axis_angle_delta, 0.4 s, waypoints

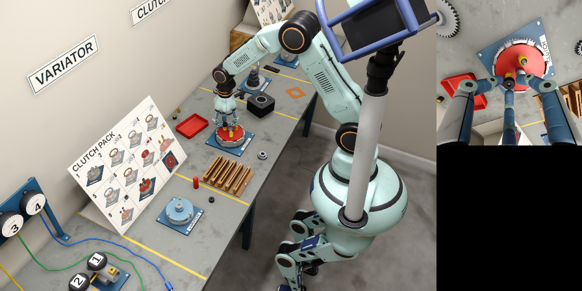R 479 -42 87, -1 -2 -100, -55 83 -1, 26, tips 0 -21 146, 19 11 147, -18 10 147. Base. Camera -38 999 1111, 33 -63 -71, -88 -47 0

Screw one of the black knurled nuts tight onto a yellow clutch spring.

position: 0.0 0.0 -0.1; rotation: 0.00 0.01 1.00 43.3; gripper: 2.6; thumb: 0.0 0.0 0.0; index: 0.0 0.0 0.0; middle: 0.0 0.0 0.0
base: 0.0 0.0 0.0
